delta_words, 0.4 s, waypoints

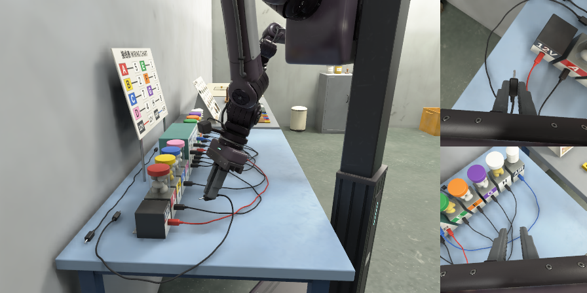R 118 177 1428, -41 85 34, 63 0 78, 20. L -23 331 654, -38 91 -18, -43 0 90, 13. Base. Camera 462, 0 31 95, 100 0 0

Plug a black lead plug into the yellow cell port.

R right 1 L left 23 down 33 away 144 tipaway 1 cw 23 tipright 2 close 13 B500500500
